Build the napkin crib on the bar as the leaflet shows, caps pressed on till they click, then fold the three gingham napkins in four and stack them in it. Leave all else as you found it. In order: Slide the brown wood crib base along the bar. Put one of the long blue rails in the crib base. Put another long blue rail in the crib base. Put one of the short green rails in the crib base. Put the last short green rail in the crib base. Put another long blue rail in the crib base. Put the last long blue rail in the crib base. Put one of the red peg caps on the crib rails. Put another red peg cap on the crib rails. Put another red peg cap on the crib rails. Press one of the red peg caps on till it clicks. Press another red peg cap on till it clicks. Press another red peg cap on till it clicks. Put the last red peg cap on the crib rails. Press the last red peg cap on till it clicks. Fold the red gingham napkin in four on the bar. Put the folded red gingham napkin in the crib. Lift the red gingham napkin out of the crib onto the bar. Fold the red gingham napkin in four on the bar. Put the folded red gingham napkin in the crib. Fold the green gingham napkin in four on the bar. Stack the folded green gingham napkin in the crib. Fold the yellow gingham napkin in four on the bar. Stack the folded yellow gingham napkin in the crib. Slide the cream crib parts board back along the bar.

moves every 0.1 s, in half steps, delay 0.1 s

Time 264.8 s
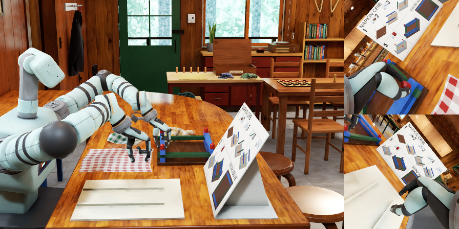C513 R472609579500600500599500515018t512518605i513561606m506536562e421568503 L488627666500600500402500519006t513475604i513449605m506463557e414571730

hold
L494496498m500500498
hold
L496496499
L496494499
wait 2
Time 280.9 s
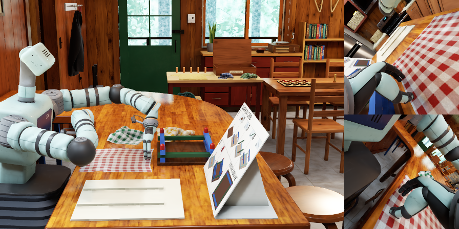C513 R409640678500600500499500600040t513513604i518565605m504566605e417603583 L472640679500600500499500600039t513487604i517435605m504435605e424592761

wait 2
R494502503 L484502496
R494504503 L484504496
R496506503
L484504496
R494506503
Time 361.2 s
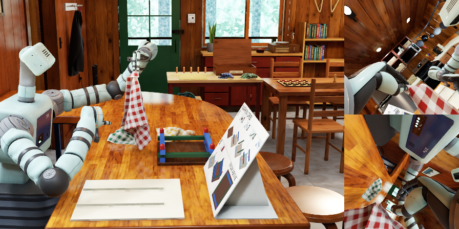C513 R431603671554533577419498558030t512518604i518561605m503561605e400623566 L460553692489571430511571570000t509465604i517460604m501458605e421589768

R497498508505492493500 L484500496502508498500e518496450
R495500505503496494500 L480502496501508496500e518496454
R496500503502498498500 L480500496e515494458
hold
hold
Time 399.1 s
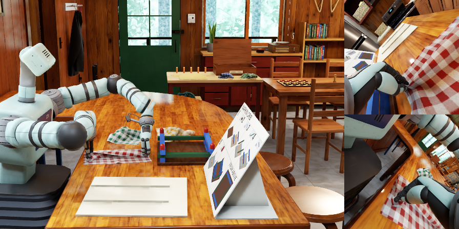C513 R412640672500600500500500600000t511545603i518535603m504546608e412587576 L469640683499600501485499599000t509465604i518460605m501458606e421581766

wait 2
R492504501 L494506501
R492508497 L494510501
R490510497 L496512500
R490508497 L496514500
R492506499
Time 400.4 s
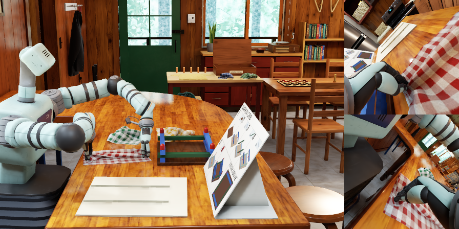C513 R412641670500600500500500600000t511546602i518536603m504547608e411588575 L469642683499600501485499599000t509465604i518459605m502457605e421582766

R492502497t503475503i501523503 L495502495t504521501i500479500m501483500
R494502497t504475502i500519502m500513499 L495500495t502519501i500485500m501488500
R494502499t501487499i498508499m500505499 L495500495t501513500
R492502499t499494499 L495502495t501509500i500498500
R492502497t499498500m500499500 L495502495
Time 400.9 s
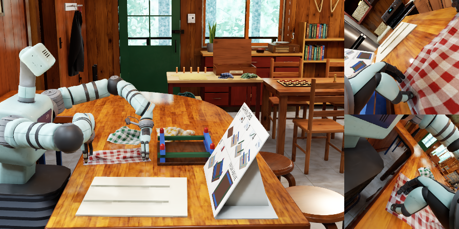C513 R411641668500600500500500600029t514519604i518559605m503562605e410588573 L469642682499600501485499599036t513486604i518437605m504438605e422582765

Ri500501500 L495500495t500503500i500501500
R492504499 L495500493t500499500
R492504497 Lt500490499i500504499m500502499
R494502497 L493500495t500481497i500509498m500505498
R494502499 Lt501475495i500513497m500508498
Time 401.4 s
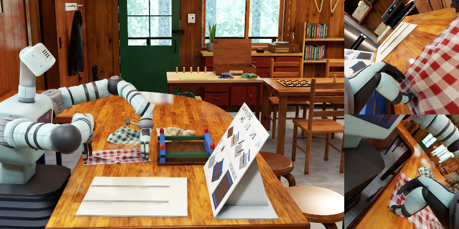C513 R411641667500600500500500600030t513518604i518561605m503561605e409588572 L469642680499600501485499599033t513485604i518440605m504438605e422582764

R492502501 Lt499503501i500496501m500498501
L496502500498498498500
Le516526472
hold
Lt500505501
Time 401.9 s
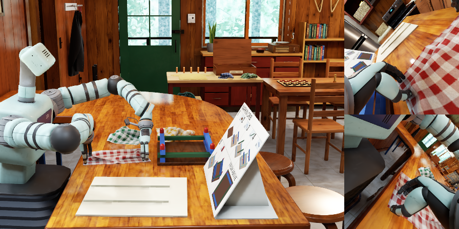C513 R411641666500600500500500600030t513518604i518561605m503561605e408588571 L469642680500600500485500599031t512481604i518438605m504438605e422581763

L494502499502500500500
Lt501504500
L496502501t501503500
R494500503 L496498501
R494484503 L496484501
R496466501 L494466503
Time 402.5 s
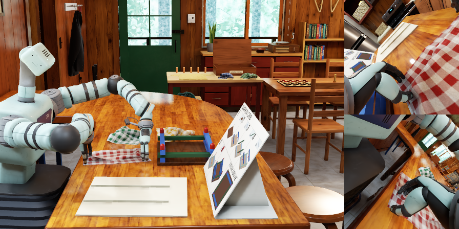C513 R411641666500600500500500600030t513518604i518561605m503561605e408588571 L469642680499600501485499599035t513485604i518437605m504438605e422581763

R503454492500506500500 L491452511500494498500t500499500
R510450483500514500500 L487446521500488498500
R517460474498522500500 L482456532500482500500t500498500
R524472469498526498500 L481470540500476500500
R526478467500526500500 L480476544502474500500
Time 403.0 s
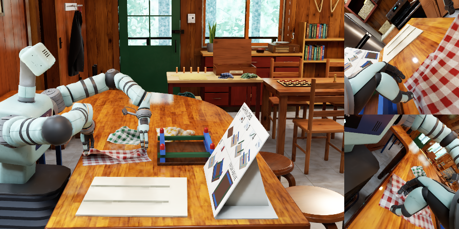C513 R414630662500600500509500600030t513518604i518561605m503561605e402580566 L467631684500600500477500597035t513485604i518437605m504438605e417574768

R526478467500526500500 L480476544502476500500
R528478467500526500500 L480476544500476500500e491492509
R526480467500526500500 L481476542502474500500
R522482471498524498500 L483478538502478498500
R517484476498520498500 L484482532502482498500
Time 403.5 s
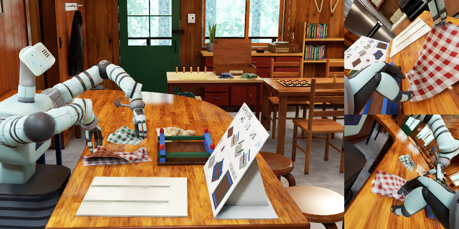C513 R423624652500600501533500594030t513518604i518561605m503561605e391576559 L463624696499600500454500589034t513484604i518437605m504438605e407564778

R512488483500514500500 L487488525502486500500
R507492491500510500500 L490494515502490500500
R502496496 L493498507
hold
L494500499500500500500
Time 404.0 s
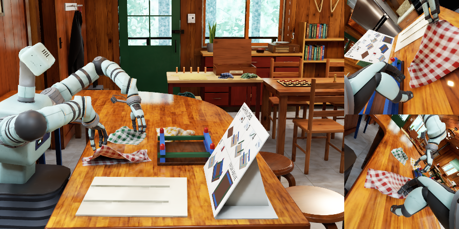C513 R427621647500600500545500589030t513518604i518561605m503561605e387574557 L461621702500600500445500583034t513484604i518437605m504438605e402562782

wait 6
R496498503
hold
hold
hold
R492494515500496500500 L496500499500502500500
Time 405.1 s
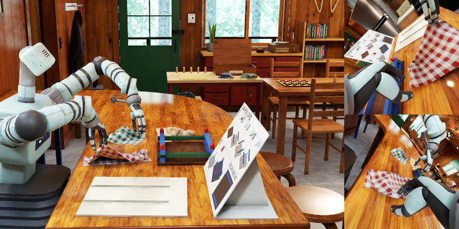C513 R427621648500600500545500589030t513518604i518561605m503561605e387574557 L461621702500600500445500583034t513484604i518437605m504438605e402562782

R486488530500492500500e547500530 L498498500
R482482546500490500500e556496539 L498498502500504500500
R479480556500488500500e563500546 L498496502500504500500
R476478560500486500500e564506548 L500494502500504500500
R476478560500486500500e562506550 L498494500502506498500
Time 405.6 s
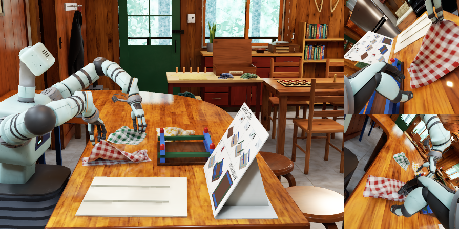C513 R424617656500600500538500593030t513518604i518561605m503561605e394571563 L461620702499600500447500585034t513484604i518437605m504438605e402562782

R477478558502486500500e558508554 L498496500502506498500
R477478558502484500500e552506551 L498496500500504500500
R477480558502484500500e551510557 L498496500500504500500
R476478560500486500500 L498494500500506498500
R478484560500486500500 L498496500500506500500
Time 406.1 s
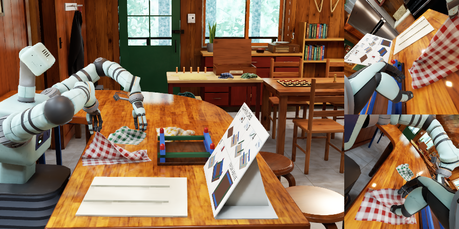C513 R419612672500600500524500597030t513518604i518561605m503561605e404566576 L462618702500600500452500587034t513484604i518437605m504438605e403563782

R478490560502488498500 L498494500500504500500
R478502560502490498500 L498494500500504500500
R481514558502490500500 L498494498500506500500
R483520558502490500500 L498494498500506500500
R483524558500492500500 L500496498502504498500
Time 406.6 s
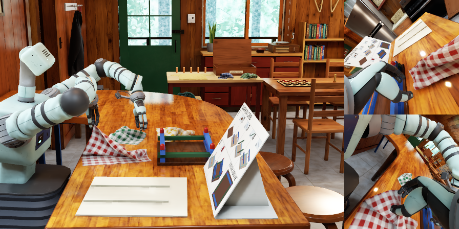C513 R415611688500600500513500599030t513518604i518561605m503561605e413564592 L463617702499600500457500590034t513484604i518437605m504438605e404564782

R483522558500492500500 L500496500502504498500
R483522556502492498500 L498494500500506500500
R483526554502492498500 L498494498500506500500
R483530552500494500500 L498494498500504500500
R486538545500496500500 L498494498500504500500
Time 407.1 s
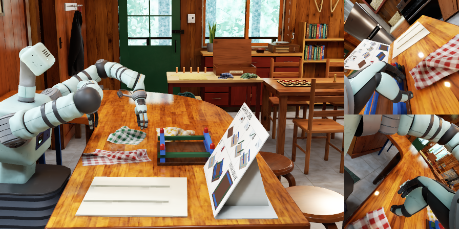C513 R412617703500600500505500600030t513518604i518561605m503561605e419566609 L464615702500600500461500592034t513484604i518437605m504438605e404565781

R489548537 L498494498500506500500
R490552531 L498496498502506498500
R490552529 L498496498500504500500
R491548525 L499494496500504500500
R491540521 L498496498
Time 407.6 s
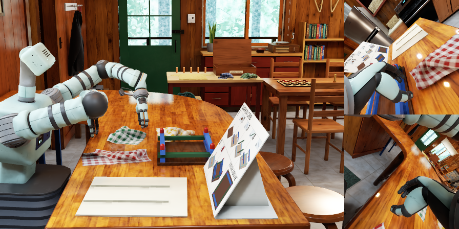C513 R410630714500600499503501600030t513518604i518561605m503561605e422573621 L465614702499600500466500594034t513484604i518437605m504438605e405566781

R490530515 L496496498500502498500
R491520509
R493510505
L496500498502500500500
hold
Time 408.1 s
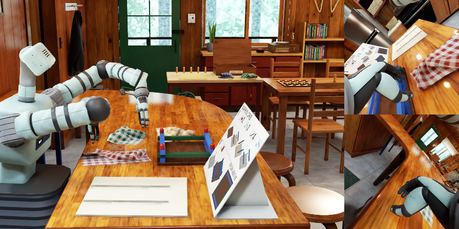C513 R410637718500600499503501600030t513518604i518561605m503561605e423578626 L466613702500600500468500595034t513484604i518437605m504438605e406566781

hold
L494500497500500500500
hold
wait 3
R493502495
L495500495
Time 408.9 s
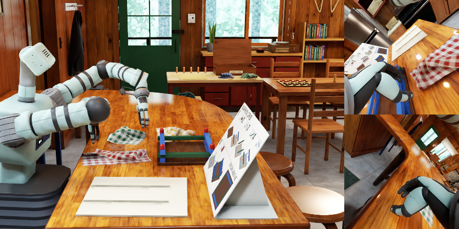C513 R410637718500600500503500600030t513518604i518561605m503561605e423578626 L466613702500600500468500595034t513484604i518437605m504438605e406566780

hold
R494502497
hold
hold
R496488485500498500500t500499500i500501500m500501500 L497504490500502500500t500499500i500502500m500501500
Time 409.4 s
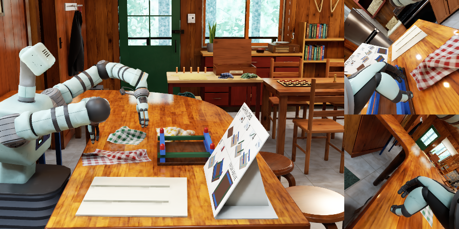C513 R410637717500600500503500600030t513518604i518561605m503561605e424578625 L466613702500600500468500595034t513484604i518437605m504438605e406566780

R498476469500496500500 L499512480t500493499i500505499m500502499
R498474449500494500500 L500518470502504500500t500498500i500502500m500502500
R498478433500492500500 L502522466502506498500t500495500i500503500
R499488425500490500500 L503524462500506498500t501487497i500509498m500505499
R498498421500490500500 L501526464500506500500t500499500i500501500m500501500e549534446
